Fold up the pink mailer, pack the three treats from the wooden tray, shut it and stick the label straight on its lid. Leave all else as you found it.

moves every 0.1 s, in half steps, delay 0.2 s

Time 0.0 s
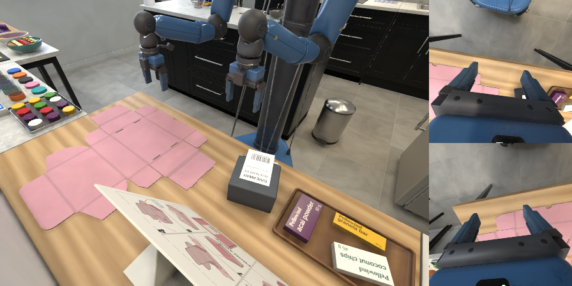C543 R439603451500600500578500438094e501556499 L523591397500600500578500438094e588558437

hold
B502496500
B507487500
B513474501
B519462501
B523453501
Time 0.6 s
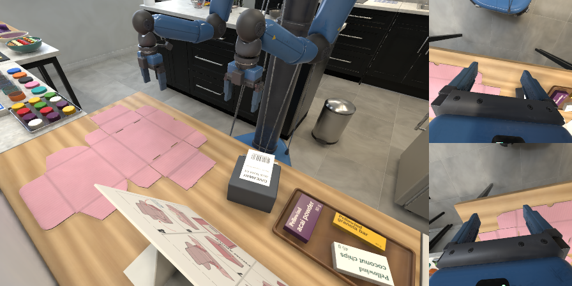C543 R434602451499600500578501438094e495556500 L518591398499600500578501438094e582558438

B526448501
B526447501
B525450501
B522456501
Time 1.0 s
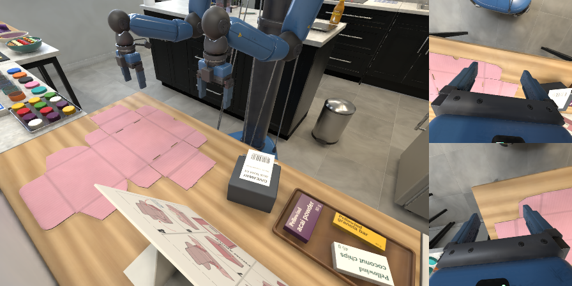C543 R411603456500600500578500438094e477556504 L496591403500600500578500438094e564558442

B517465501
B512476501
B506489501
hold
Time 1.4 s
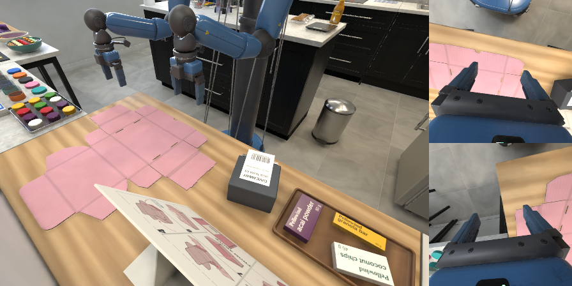C543 R391603460500600500579500438094e455556508 L476591407500600500579500438094e542558447

hold
hold
hold
hold
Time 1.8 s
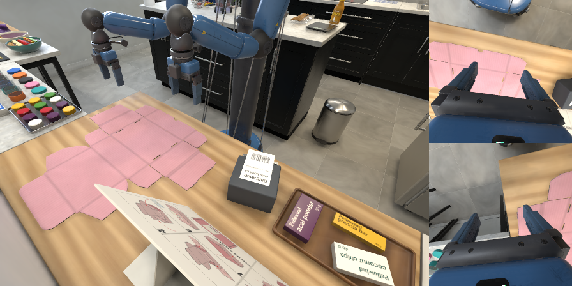C543 R391603460500600500579500438094e452556509 L476591407500600500579500438094e539558447

R491504484494516498460 L490508456500486504460 B500500500
R491502466490530498460 L488514407498472510460
R496498456488534500460 L490514388498466512460
R498496454488536500460 L492514386500466512500
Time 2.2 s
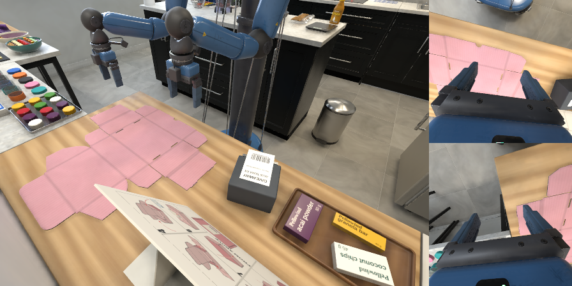C543 R390603458501600497573497432094e452556508 L474592401498600500583502444094e539557446

R494498458488536500460 L490514390498466512460
R489500462486536497460 L488512397496466512470
R489502462486536497460 L489508422495466514500
R490500460486534499460 L492504448497464514500
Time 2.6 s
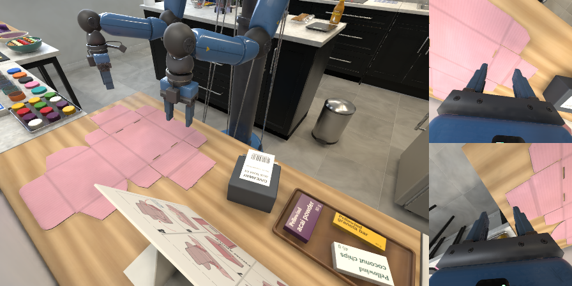C543 R389603447499599488552490415054e450555505 L472596376489599497594509467054e534553435

R492498460488534500461 L494504460498464512500
R494498460488536498500 L496504458498464512500
R494498460486536497500 L496504458497464514500
R492500460486534499500 L494504460497464514500
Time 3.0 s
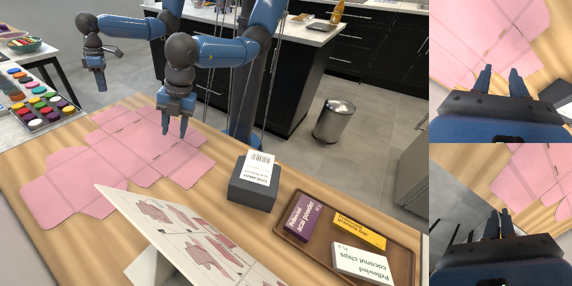C543 R386603439496598479528481406003e449554503 L470597364481598492598518493040e533551429

R489500462488534500500 L494504460498464512500
R489500462488536500500 L496502460498464512500
R490498460488536500500 L496502460498464512500
R490498460488536498500 L496502460497464514500
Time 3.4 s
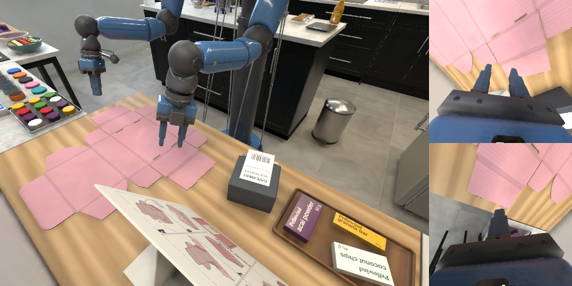C543 R384603430490595472501472404000e448553501 L468598355475596485594527520040e533550426

R489498462486534497500 L498504460497466514500
R491500462486534499500 L498504460498466512500
R491500462488536500500 L496504460498464512500
R489498462488536500500 L496504458498464512500
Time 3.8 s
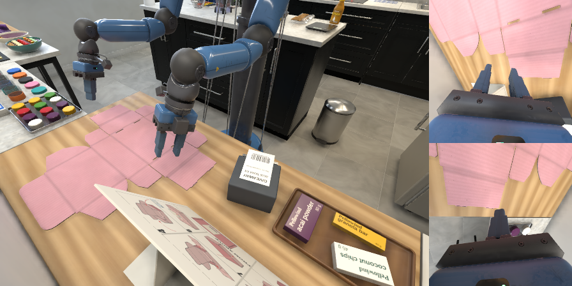C543 R381603421483593466475463410000e447552498 L467599346471593476582537544040e533549424

R489498462486536499500 L498504458498464512500
R489504464488534498500 L498508460498466512500
R491530470492524498500 L495532468498476510500
R491554480494514500500 L495556478498486506500
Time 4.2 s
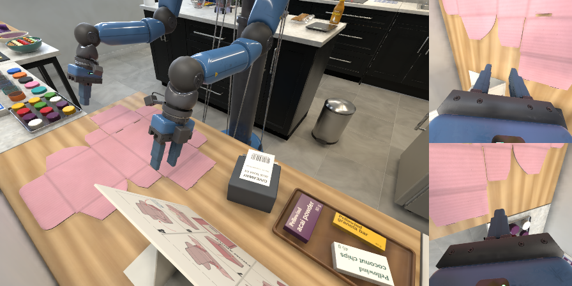C543 R379603413474590464452456424000e447551494 L466601337471590467563544564040e531547421

R494542490 L496542490
L498512498
L502500502500500500500
hold
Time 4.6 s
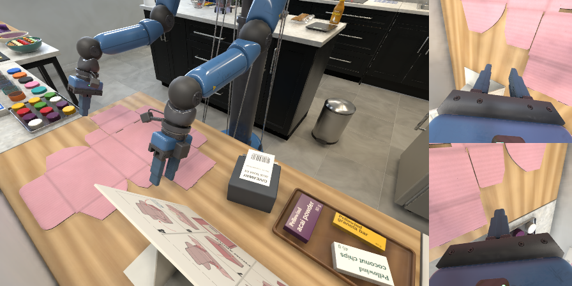C543 R377611408471588463445453431000e445548491 L465609332471588463555547569040e529545418

R502500502
hold
hold
hold
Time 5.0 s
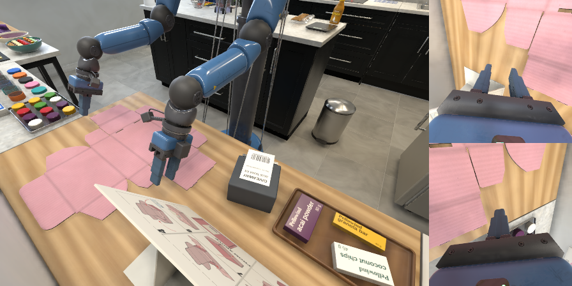C543 R377611409471588463445453431000e445548491 L465609333471588463555547569040e529545418

R502532498500502500500 L502532500
R506560498 L504560498
R508554500 L506554500
R506530504 L506530504
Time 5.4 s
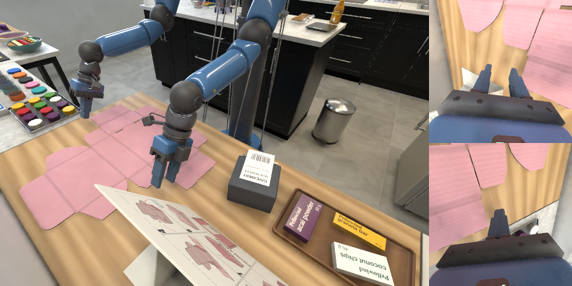C543 R378618408471589464444453431000e445547489 L466616333471588464555547569040e528544416

R510512512 L511516514
R517502525 L517504525
R532502543 L534504545
R544502558 L548504562500498498500
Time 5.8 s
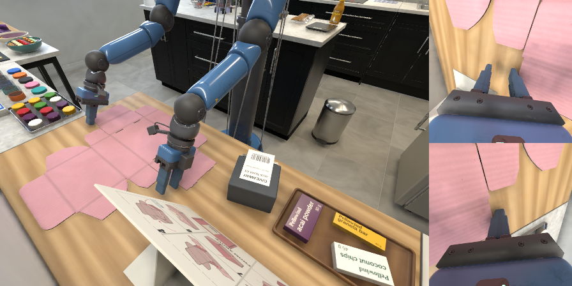C543 R380622410471588463445453431000e447549492 L468620334470588463555547569039e530546419

R550502564500498500500 L551504568
R548502564 L551504568
R548504562 L551504568
R544500558 L548500562
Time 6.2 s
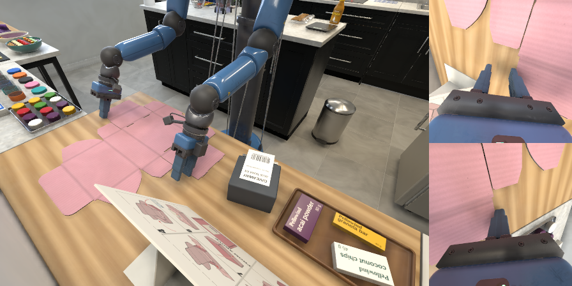C543 R389622422471588462445452431000e455555502 L477620346471588462555548569040e539553430

R527480535 L529480537
R512460504504500498500 L510456512
R525462471510500492500 L509432514500500500500
R550476448519498487500 L519428533500500502500
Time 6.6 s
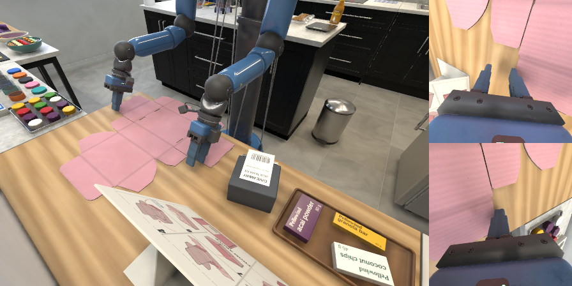C543 R397618431471588463445453431000e464559513 L485615356471588463555547569040e548559443

R564482440523500483500 L512456551494508512500
R568482443523500483500 L502490564489516522500
R570480443523500483500 L499504574487520526500
R568480443523500483500 L497504574485520525500
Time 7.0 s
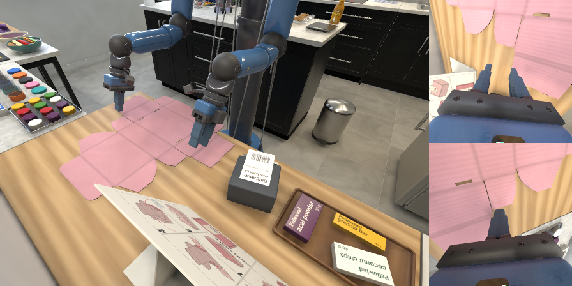C543 R407614420480595475441468426000e461557504 L487605364464585461554553565040e553560450

R566482443523500483500 L495506574485520525500
R562486444521500483500 L495506572485520527500
R552502452517500485500 L497506572485520527500
R539518465512500488500 L497504574485520525500
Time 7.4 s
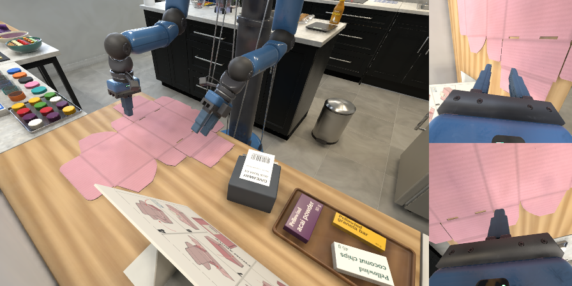C543 R422610407493599492438489422000e458550487 L487606381443572460552569551040e565560467

R523514483508500494500 L497504576487520526500
L499504576487520528500
L499502576485520527500
L497502576485520525500
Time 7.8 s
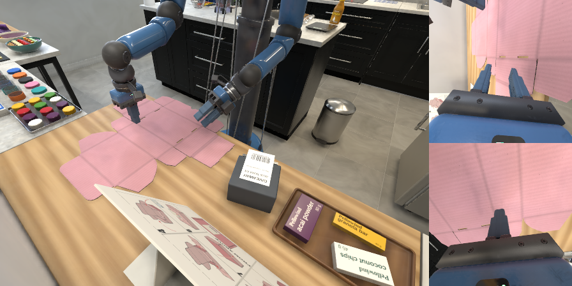C543 R429612400500600501438500422000e456543475 L487608397424554463543583536040e575557481

L497504576485520525500
L499504576485520525500
L499502576485520527500
R500500500 L499500576485520527500
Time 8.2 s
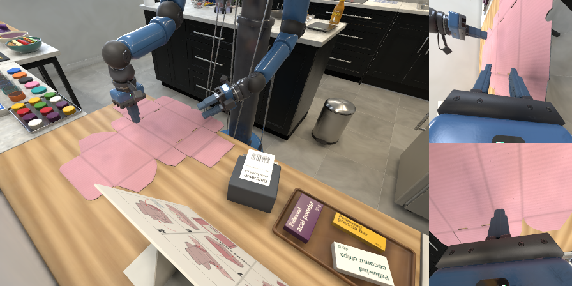C543 R429612401500600500438500422000e456543475 L487609414411535470529593521040e581554488

L501500576485520527500
L501502574485520525500
L501510568485518523500
L504526558487514520500
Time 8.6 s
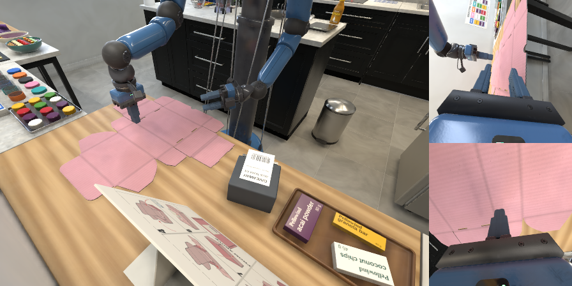C543 R429612401500600500438500422000e456543475 L487609431403513482512599507040e585552490

L509556534494508512500
L512578512
L508556502
L502520502
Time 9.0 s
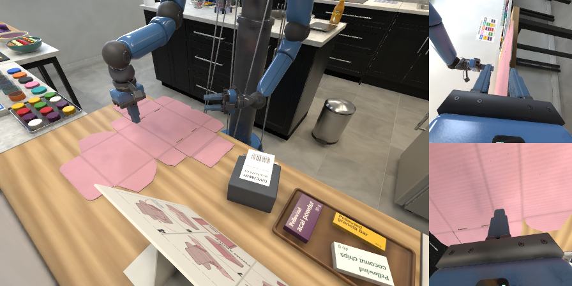C543 R429612400500600500438500422000e456543475 L489618441401500489500600500040e584555483

hold
hold
hold
L500500500
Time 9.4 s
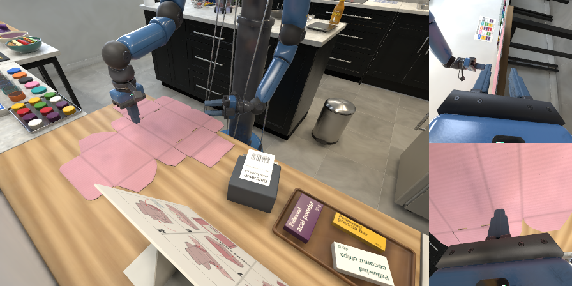C543 R429612401500600500438500422000e456543475 L490623441401500490500600500040e579557480

R500502500 L496500494
R500516500 L482500459
R500532500 L469500425
R500540500 L469498421
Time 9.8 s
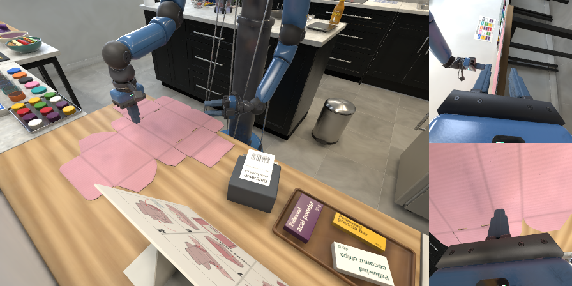C543 R429613400500600500438500422000e456543475 L489623440401500490500600500040e578557479

R500536500498498498500 L480500441
R500520500 L491500468
hold
R502498502
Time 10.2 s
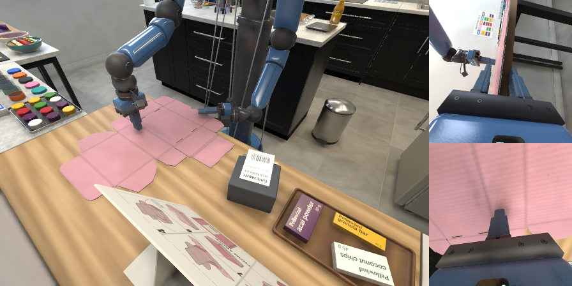C543 R429621400501600500439500421000e456541473 L483623425401500490500600500040e568560473

R502500502 L502498502500500500460
hold
hold
hold
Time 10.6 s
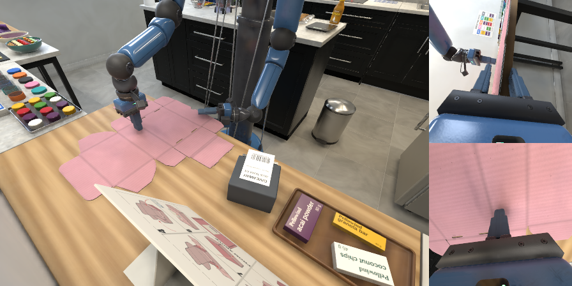C543 R429621401501600500439500421000e455541473 L483623425401500490500600500040e568560472

L500500500
hold
hold
hold
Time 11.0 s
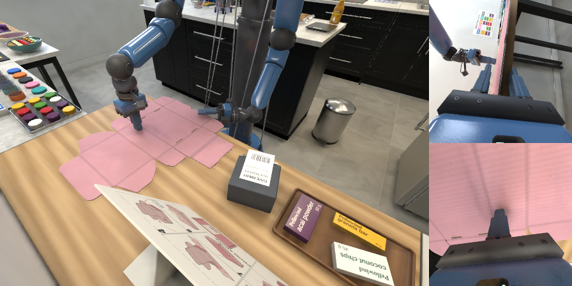C543 R429621401501600500439500421000e455541473 L483623424401500490500600500040e568560472

hold
hold
hold
hold
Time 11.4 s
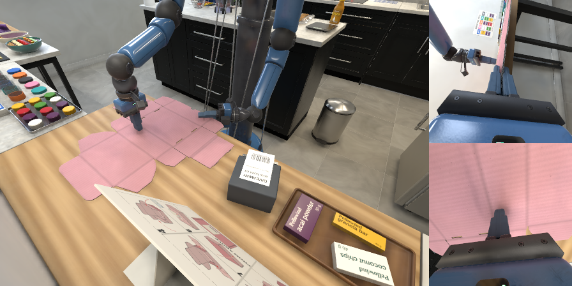C543 R429621401501600500439500421000e455541473 L483623425401500490500600500007e568560472

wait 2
R500512500 L513500519
R500522500 L527500535
R500516500 L521492529506500494500
L513484519514502491500
L510480512516502489500
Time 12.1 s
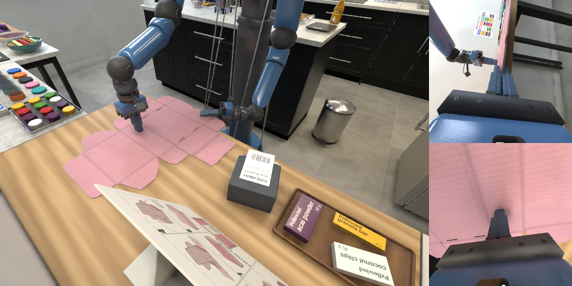C543 R429622401501600500439501421000e455541472 L485623427401500489500600500007e569559475

L508478508517502487500
L508474506517502487500
L508472504517502487500
L506470502517502487500
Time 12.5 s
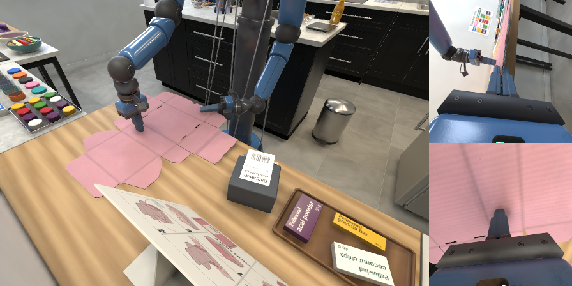C543 R430622401501600500438501421000e455540472 L486618428401509489508599510007e575557482

L506468502517502487500
L504468500517502487500
L504468498517502487500
L502468496516502489500
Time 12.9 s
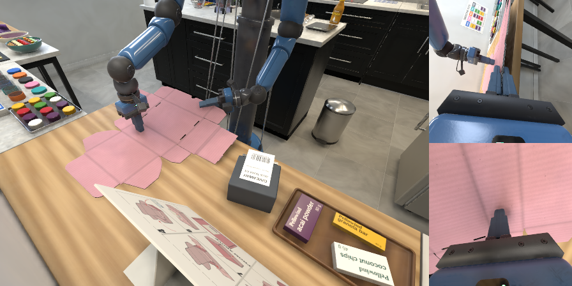C543 R430622401502600501438501421000e455540472 L485611427402520491517596522007e578555488

L502468496516502489500
L500468496517502487500
L498468494517502487500
L498468492517502487500
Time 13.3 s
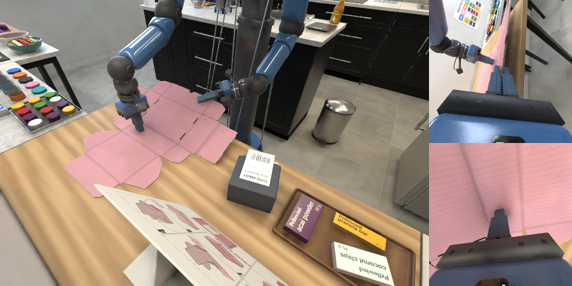C543 R430622401502600501438501421000e455540472 L484605426405530494526590534007e580554489

L496468490516502489500
L496468490516502489500
R490506500 L494468488517502487500
R483478513 L493470486517502487500
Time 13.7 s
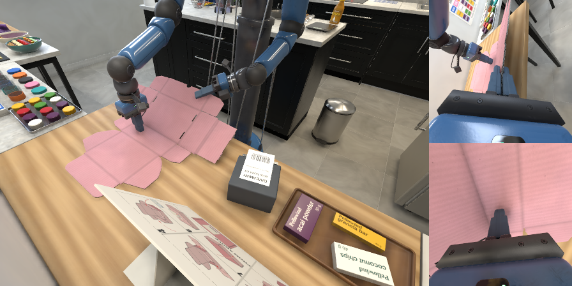C543 R430622401502600500438501421000e455540472 L482598423408540499535582546007e579555487

R475446531498500504500 L491470484516502489500
R470442545494500506500 L489472482517500487500
R464454555488498510500 L487476483517498487500
R460476560481498513500 L485476483517498487500
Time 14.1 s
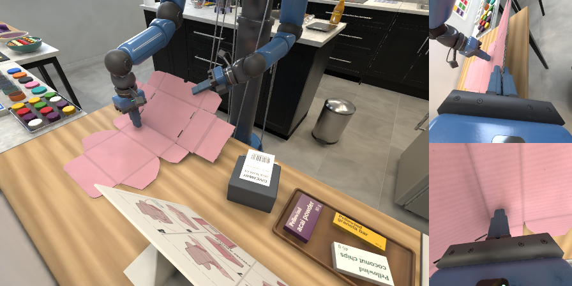C543 R427617404500600500438500421000e456544477 L480592420412547504542574553007e576556484

R453494564477498517500 L485476481517500487500
R447502566475496519500 L485478479517500487500
R447504566473496521500 L485482479517500487500
R449502566473498521500 L483482479517500487500
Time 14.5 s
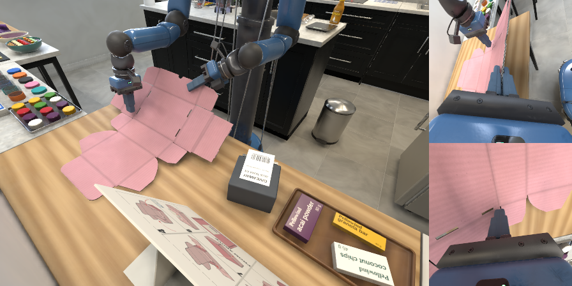C543 R419611416491599487440484422000e460554496 L477587416417554510548562562007e571559476

R454500562475498519500 L483482477517500487500
R470500539486498511500 L483482475517500487500
R491502514 L483484475517498487500
L481486473518496489500
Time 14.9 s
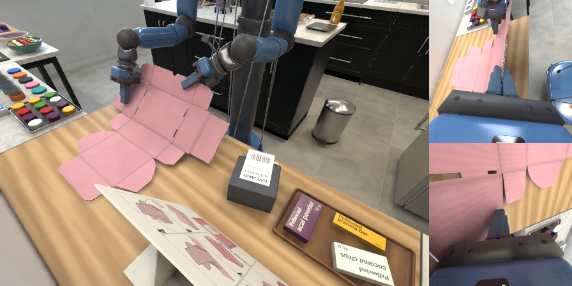C543 R408611431477592467446460426000e467560515 L473583412422560518554550568007e564561466

L481486471516496489500
L479486471516494489500
L479486473516494489500
L479488473514492489500
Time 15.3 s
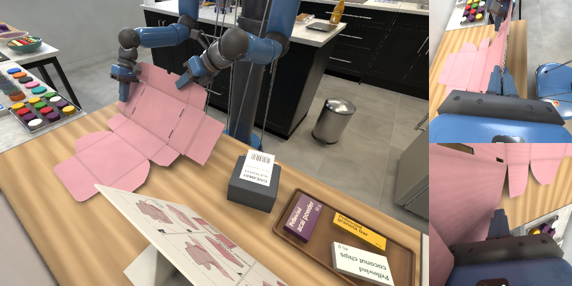C543 R407611432476591466447458426000e468560517 L469580407429565527560535572007e556561454

L483492477514492489500
L508508508514492491500
L532526541512492492500
L540536556510492492500
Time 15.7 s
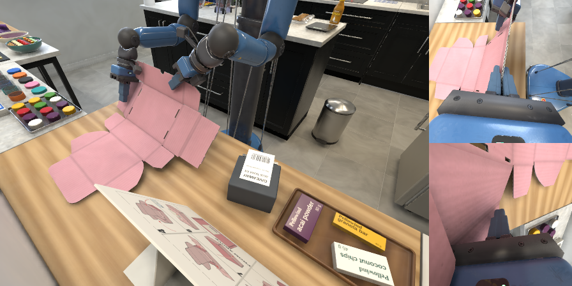C543 R406611432476591466447458426000e468560516 L466577402436569535563520575008e548559444

L538540558510496492500
L536542553510498492500
L534544547510498492500
L530550541510500492500
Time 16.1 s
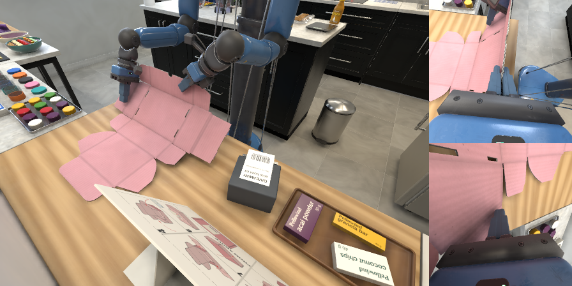C543 R407611433476591465447458426000e468560517 L474585413439569538560510579007e557561456

L529554539508500492500
L527554539506498494500
L525552535506498494500
L515532523
